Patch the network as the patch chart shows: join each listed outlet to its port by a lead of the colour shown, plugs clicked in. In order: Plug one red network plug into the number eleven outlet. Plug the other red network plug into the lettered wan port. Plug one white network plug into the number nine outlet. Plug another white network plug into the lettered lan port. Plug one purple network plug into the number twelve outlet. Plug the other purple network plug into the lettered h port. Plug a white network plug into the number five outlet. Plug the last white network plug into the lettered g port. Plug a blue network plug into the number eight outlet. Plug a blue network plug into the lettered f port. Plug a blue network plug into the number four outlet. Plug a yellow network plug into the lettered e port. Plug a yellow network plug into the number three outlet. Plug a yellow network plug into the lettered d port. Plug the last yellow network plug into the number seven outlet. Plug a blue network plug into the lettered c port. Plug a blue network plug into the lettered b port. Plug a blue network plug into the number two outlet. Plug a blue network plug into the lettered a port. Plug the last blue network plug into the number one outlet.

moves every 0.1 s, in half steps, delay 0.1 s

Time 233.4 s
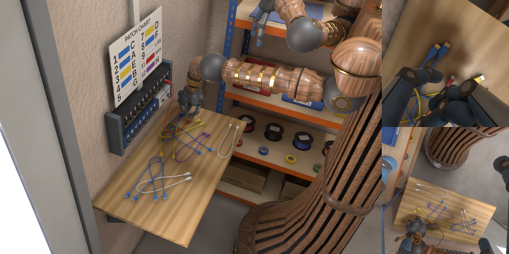C541 R595664586513597479429495430195t500390679i609500679m500609679r391500679e594620499 L509797617490598514561495579000t500479647i519500679m500525604r481500679e530667523

Lt500495495
Lt500495492
hold
L502500498500498500500t500495492
L503502494500494500500
L507506489502488500500e497512492
L509510487504480500500t500495494e494522482
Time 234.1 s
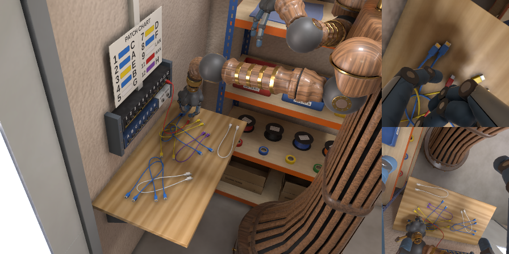C541 R595664586513597479429495430195t500390679i609500679m500609679r391500679e594620499 L509797617490599514559495580000t500479646i519500679m500524605r481500679e530667523

L511518485504476500500t500495495e496526482
L509522485504476500500t500495496e499522490
L509524487502480498500e502522496
L507520489502486500500
L505516493502492500500t500495492
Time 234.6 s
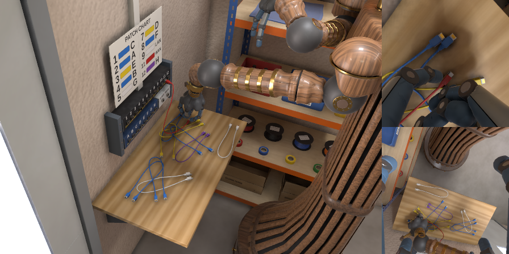C541 R595665586513597479429495430195t500390679i609500679m500609679r391500679e594620499 L511803613488598515542492590000t500479648i519500679m500524605r481500679e529672519

L504512498
L502508500t500495492
L502502500
Lt500495494
hold
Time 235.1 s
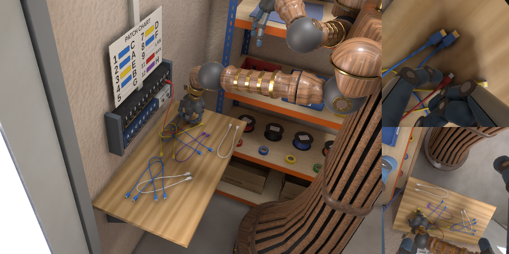C541 R595664586513597479429495430195t500390679i609500679m500609679r391500679e594620500 L511806612488598515539491592000t500479646i519500679m500524605r481500679e529674519

Lt500495495
Lt500495495
L502500500t500495496
Lt500495495
L502502500502500500500t500495492
L502502500
L502502498t500495492
